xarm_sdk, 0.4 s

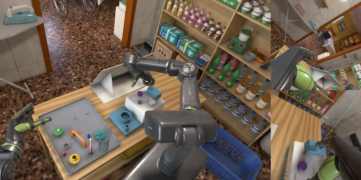R 442 -447 220, 0 -1 -100, -54 -84 1, 96, tips 16 -12 123, 24 105 125, 7 106 125, -10 40 66, -22 40 59. L 483 161 432, 7 -100 0, -97 -7 25, 96, tips 15 12 123, 21 -106 124, 4 -106 125, -13 -107 122, -28 -104 102. Base. Camera -7 330 1060, 38 -60 -71, -75 -65 15
right.set_servo_cartesian([441.8, -446.9, 219.7, 179.7, -0.5, -32.9])
right.set_gripper_position(850)
right.move_thumb(15.5, -11.8, 123.1)
right.move_index(23.8, 104.7, 124.7)
right.move_middle(6.6, 106.1, 125.3)
right.move_ring(-10.1, 40.1, 66.1)
right.move_little(-21.8, 39.6, 59.1)
left.set_servo_cartesian([482.8, 161.4, 432.5, 90.5, -75.6, 3.7])
left.set_gripper_position(850)
left.move_thumb(15.1, 12.0, 123.1)
left.move_index(21.1, -105.6, 124.2)
left.move_middle(4.0, -106.2, 125.3)
left.move_ring(-12.6, -106.9, 121.5)
left.move_little(-28.1, -104.4, 102.2)
base.move(0.0, 0.0, 0.0)

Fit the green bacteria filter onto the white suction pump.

right.set_servo_cartesian([453.8, -406.4, 226.1, 179.9, -9.3, -25.0])
right.set_gripper_position(663)
right.move_thumb(15.0, 4.0, 124.6)
right.move_index(23.6, 90.6, 125.8)
right.move_middle(6.6, 92.0, 125.4)
right.move_ring(-10.1, 40.5, 65.7)
right.move_little(-21.6, 39.6, 59.2)
left.set_servo_cartesian([482.7, 161.4, 432.5, 90.4, -75.6, 3.9])
